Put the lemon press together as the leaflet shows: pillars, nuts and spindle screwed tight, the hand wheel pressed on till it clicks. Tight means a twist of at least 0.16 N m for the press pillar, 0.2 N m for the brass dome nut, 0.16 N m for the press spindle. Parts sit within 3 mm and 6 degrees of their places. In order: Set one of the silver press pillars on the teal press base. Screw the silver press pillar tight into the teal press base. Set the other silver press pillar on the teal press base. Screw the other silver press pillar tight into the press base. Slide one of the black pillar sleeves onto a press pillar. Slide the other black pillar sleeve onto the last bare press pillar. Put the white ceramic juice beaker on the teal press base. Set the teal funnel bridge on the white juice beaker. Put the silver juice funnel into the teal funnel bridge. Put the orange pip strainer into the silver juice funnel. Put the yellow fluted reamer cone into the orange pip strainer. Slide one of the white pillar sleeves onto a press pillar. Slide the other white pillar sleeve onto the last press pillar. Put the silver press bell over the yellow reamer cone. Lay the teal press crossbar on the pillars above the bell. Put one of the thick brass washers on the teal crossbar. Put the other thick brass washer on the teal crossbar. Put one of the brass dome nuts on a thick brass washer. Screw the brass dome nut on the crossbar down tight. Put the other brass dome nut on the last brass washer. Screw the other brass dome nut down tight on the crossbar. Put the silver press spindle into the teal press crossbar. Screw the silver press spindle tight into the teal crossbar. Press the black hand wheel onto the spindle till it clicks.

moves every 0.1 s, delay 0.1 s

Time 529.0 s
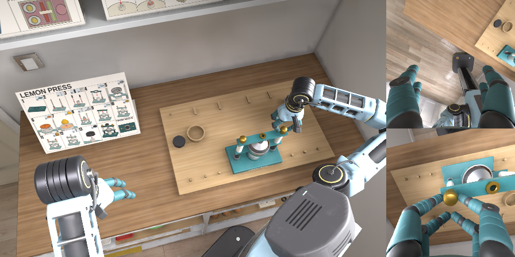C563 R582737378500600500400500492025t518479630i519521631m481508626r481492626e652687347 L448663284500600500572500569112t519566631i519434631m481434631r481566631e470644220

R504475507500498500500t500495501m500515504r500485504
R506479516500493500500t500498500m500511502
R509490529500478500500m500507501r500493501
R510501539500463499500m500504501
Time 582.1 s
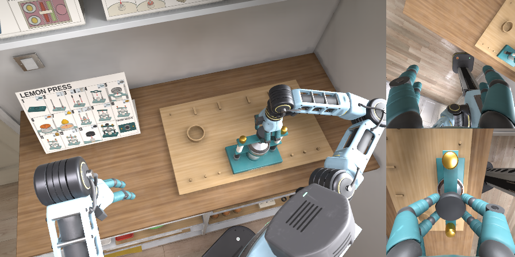C563 R563734368500600500526500403036t519474629i519526630m481527630r481474630e638694363 L448663283500600500572500569112t519566631i519434631m481434631r481566631e470644220

R501495499
hold
hold
hold
Rt500511497i500482495m500482495r500518495
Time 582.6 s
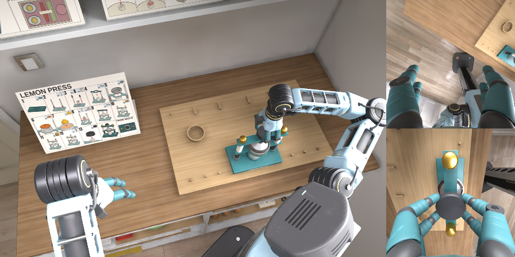C563 R563733368500600500525500403036t519474629i519526630m481528630r481474630e638694363 L448663284500600500572500569112t519566631i519434631m481434631r481566631e470644220

R500496499500499500500t500501500i500500499m500501500r500501500
Rt500498500i500502500m500502500r500498500
R500495499t500496500i500503500m500504500r500496500
R500488498t500489500i500510500m500509500r500489500
R500479498501501500500t499484501i500516500m500515500r500483500
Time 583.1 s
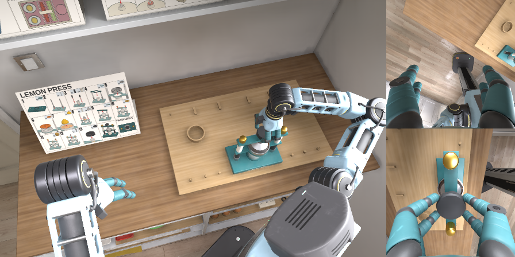C563 R563733368500600500526500403042t520471630i519530631m481531631r481471631e638694363 L448663284500600500572500569112t519566631i519434631m481434631r481566631e470644220

R500467499t499488501i500513500m500511500r500487500
R501459499t499494501i500507500m500506500r500493500
R501459499r500499500e492483503
R501464498
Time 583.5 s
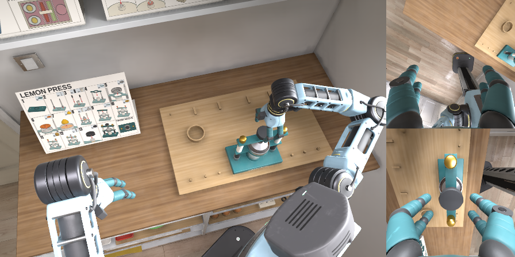C563 R563724368500600500525500403070t519457631i519543631m481543631r481457631e637691364 L448663284500600500572500569112t519566631i519434631m481434631r481566631e470644220

R501476498
hold
R500494499
hold
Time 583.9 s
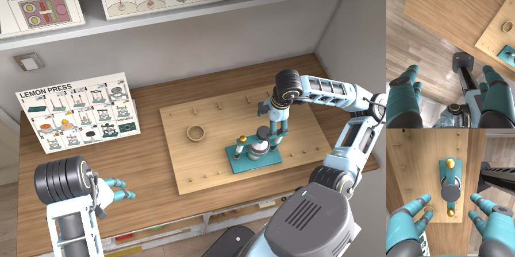C563 R563715368500600501525501403070t519457631i519543631m481543631r481457631e635688365 L448663284500600500572500569112t519566631i519434631m481434631r481566631e470644220

R500499499
hold
hold
hold
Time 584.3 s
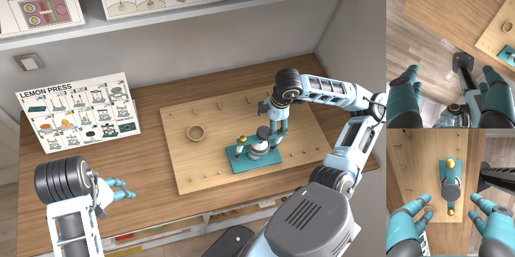C563 R563715368500600500525500403070t519457631i519543631m481543631r481457631e635687365 L448663284500600500572500569112t519566631i519434631m481434631r481566631e470644220

hold
hold
hold
hold
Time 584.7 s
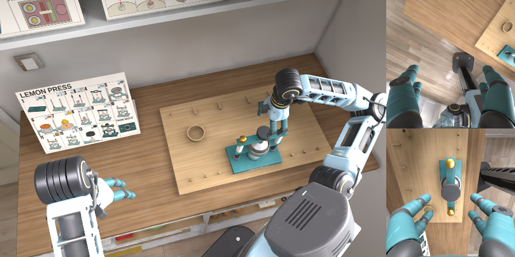C563 R563715368500600500525500403070t519457631i519543631m481543631r481457631e635687365 L448663284500600500572500569112t519566631i519434631m481434631r481566631e470644220

hold
hold
hold
hold
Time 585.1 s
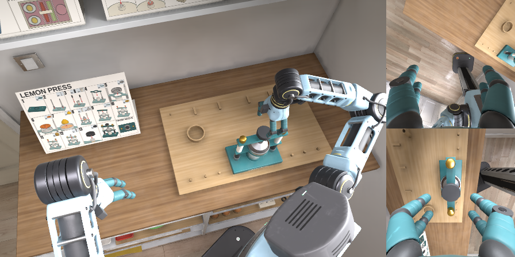C563 R563715368500600500525500403070t519457631i519543631m481543631r481457631e635687365 L448663284500600500572500569112t519566631i519434631m481434631r481566631e470644220

done
